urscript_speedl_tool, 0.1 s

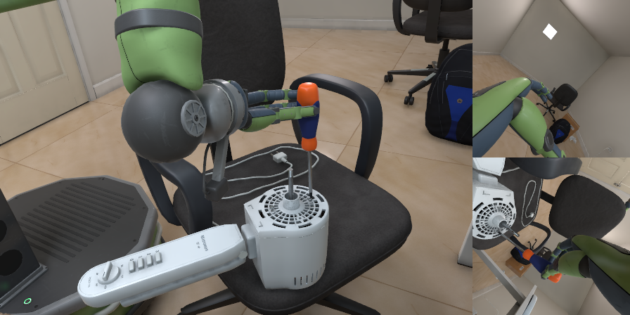R 83 221 494, 92 15 36, -38 24 89, 21, tips 25 49 145, 22 87 145, 5 82 147. L -295 -27 1281, 96 27 -11, -15 12 -98, 118, tips 15 27 141, 23 -110 144, 6 -110 144. Camera 987, -5 52 86, 100 10 0

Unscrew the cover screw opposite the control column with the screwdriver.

speedl(in_tool([-0.021, -0.004, 0.007, 0.19, 0.09, 0.02]), a=5) # right
rq_move(243) # right
set_thumb([0.000, 0.000, 0.000]) # right
set_index([0.000, 0.000, 0.000]) # right
set_middle([0.000, 0.000, 0.000]) # right
speedl(in_tool([0.001, 0.003, 0.003, 0.00, 0.00, 0.00]), a=5) # left
rq_move(0) # left
set_thumb([0.000, 0.000, 0.000]) # left
set_index([0.000, 0.000, 0.000]) # left
set_middle([0.000, 0.000, 0.000]) # left
